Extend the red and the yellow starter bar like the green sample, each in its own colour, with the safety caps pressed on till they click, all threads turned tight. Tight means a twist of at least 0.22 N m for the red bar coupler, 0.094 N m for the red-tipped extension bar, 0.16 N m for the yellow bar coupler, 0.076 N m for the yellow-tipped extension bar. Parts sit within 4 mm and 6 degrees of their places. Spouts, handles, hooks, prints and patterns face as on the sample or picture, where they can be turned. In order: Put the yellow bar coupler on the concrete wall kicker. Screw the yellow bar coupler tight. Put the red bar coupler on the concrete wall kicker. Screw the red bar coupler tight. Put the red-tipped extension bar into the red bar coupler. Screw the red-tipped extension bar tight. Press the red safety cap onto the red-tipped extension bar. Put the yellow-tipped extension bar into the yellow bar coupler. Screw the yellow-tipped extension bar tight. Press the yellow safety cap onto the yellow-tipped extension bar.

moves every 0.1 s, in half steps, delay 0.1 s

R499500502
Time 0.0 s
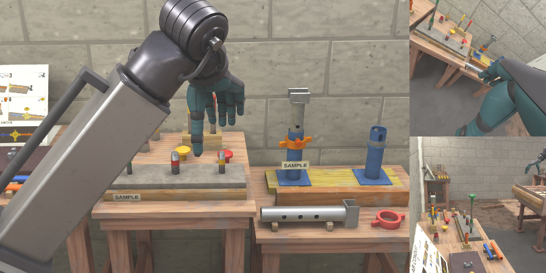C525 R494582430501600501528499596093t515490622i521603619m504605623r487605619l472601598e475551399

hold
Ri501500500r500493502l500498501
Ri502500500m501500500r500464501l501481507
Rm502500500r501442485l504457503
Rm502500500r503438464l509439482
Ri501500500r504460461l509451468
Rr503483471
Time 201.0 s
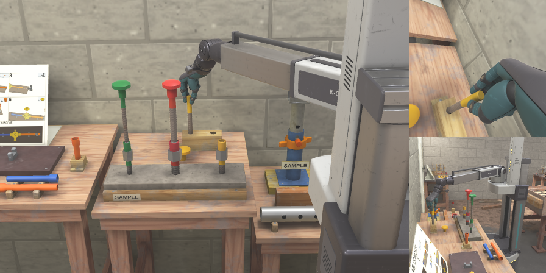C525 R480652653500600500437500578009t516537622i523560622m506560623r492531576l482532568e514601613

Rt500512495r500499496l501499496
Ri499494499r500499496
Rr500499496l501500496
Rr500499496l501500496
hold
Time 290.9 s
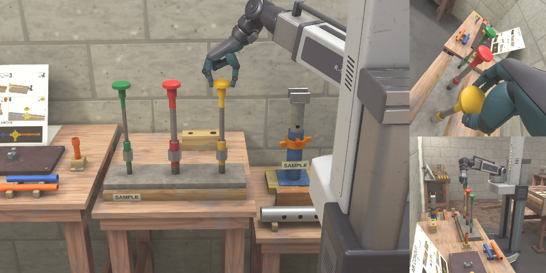C525 R505612583500600500401500516045t515512623i524572623m505572623r492529564l483530556e546568563

R501526503
R501526503
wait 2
R501520503500512500500
R501516503500526500500
R502512501500534500500
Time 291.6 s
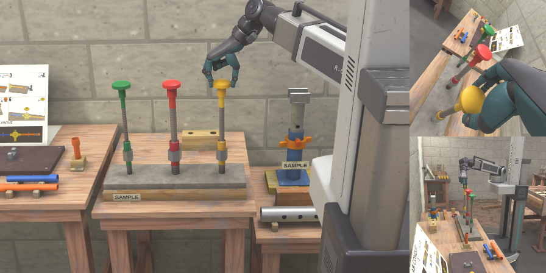C525 R505612583500600500402500521045t513513623i524573623m505572623r492529564l483530556e546568562

R501510503500536500500
R501510503499534502500
R503510503501532503500t508535490i497482496m500480493r500500499
R503510503502526501500t504512499i499495499m500493498
R502510505500520500500t503499500i500501500m499500500r499500500l500500499
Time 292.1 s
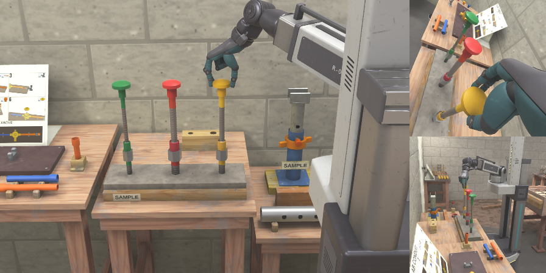C525 R505612583500600500412500547045t506513622i525572623m506575623r492529564l483531556e546568555

R502508505500514500500i500501500r499500500l499500500
R503508503500510500500t504499500i500502500m499500500r500500499l500500501
R503506503500508500500i499502500m499500500r501500500l501500501
Rt503497500i499504500m500502500l501500500
Rt505496500i499507500m500506500r500500503l500500502
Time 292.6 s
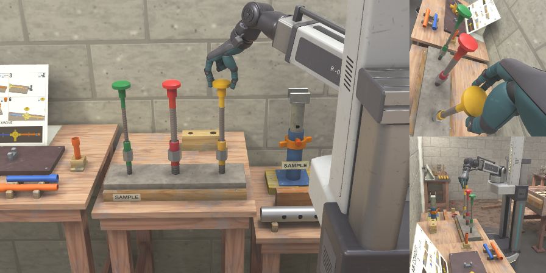C525 R505613583500600499417501555050t507511622i525575623m505576623r492529564l482530556e545569553

Rt507496500i499509500m501509500l500501506
Rt505497500i500510500m501510500r499501509l500501510
Rt503497500i500509500m501509500l500501509
Rl500501504
Rt501500500m500502500r500501503l500501502
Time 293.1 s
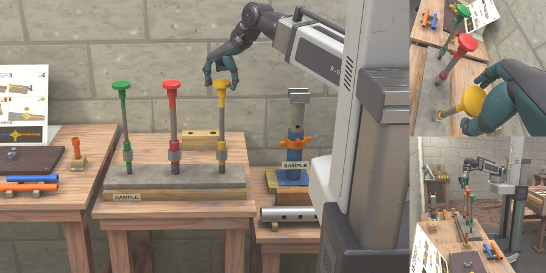C525 R505613583500600499417500556069t515505622i524589623m506589624r492530574l482531566e545569552

R503494503t500498499i500504499m500503499r500501503l500501502
R504484501t500495500i500505499m500505500
R505468498500502500500m500505500r500501503l500501504
R506454496500504500500t500497500
R511438493500506500500
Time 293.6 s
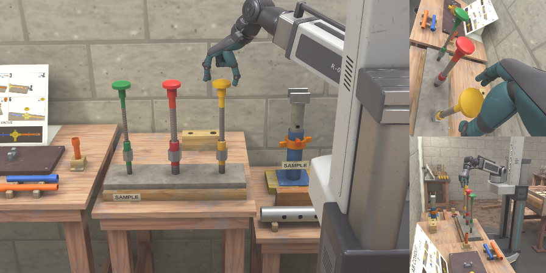C525 R506609582500600500417500556079t515500622i524594622m506594623r492531578l482532569e545566552

R514428490500506500500l500500501
R514430490500506500500
R511440493500506500500
R508454496
R507468498500502500500
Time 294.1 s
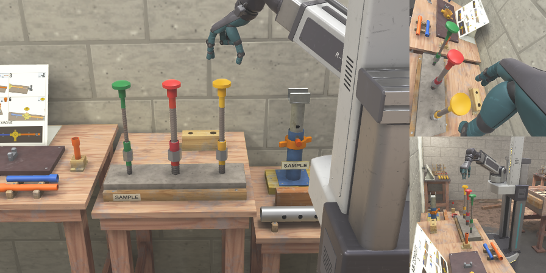C525 R508592580500600500421500561080t515500622i524594622m506595623r492531578l482533570e547553548

R506482500
R504494501
hold
hold
hold
